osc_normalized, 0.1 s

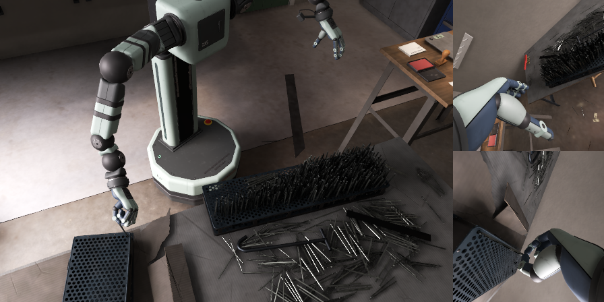R 413 -686 167, 22 -75 -62, 96 29 -2, 0, tips 15 32 91, 16 45 92, 6 37 57, -8 35 51. L 504 220 409, 0 0 -100, -100 0 0, 81, tips 13 10 103, 18 -89 104, 3 -89 105, -11 -90 102. Base. Camera 987 -880 1161, -42 49 -76, 73 68 4

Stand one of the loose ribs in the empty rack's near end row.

[-0.001, 0.002, -0.016, 0.000, 0.000, 0.000, 1.00, 0.000, 0.000, 0.000, 0.000, 0.000, 0.000, 0.000, 0.000, 0.000, 0.000, 0.000, 0.000, 0.000, 0.000, 0.000, 0.000, 0.000, 0.000, -1.00, 0.000, 0.000, 0.000, 0.000, 0.000, 0.000, 0.000, 0.000, 0.000, 0.000, 0.000, 0.000, 0.000, 0.000, 0.000]
